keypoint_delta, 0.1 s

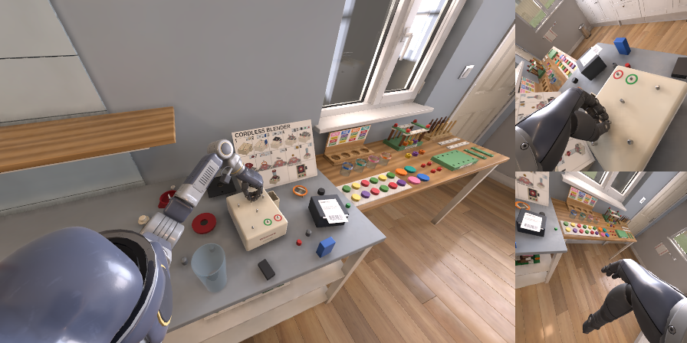R 505 317 62, 0 100 0, 48 0 88, 96, tips 15 -12 123, 21 106 124, 4 106 125, -13 107 122, -28 104 102. L -24 545 504, -5 100 -1, -100 -5 -1, 0, tips 17 -37 124, 23 -53 124, 5 -39 109, -10 -43 56, -22 -42 51. Base. Head 28 39. Camera 658, 0 63 77, 100 0 0

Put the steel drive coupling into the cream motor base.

R499500503501500500501501500 L492526506502500485511499485t499490497i500500500m501483515r500500500l501501501 B500500500 E500500
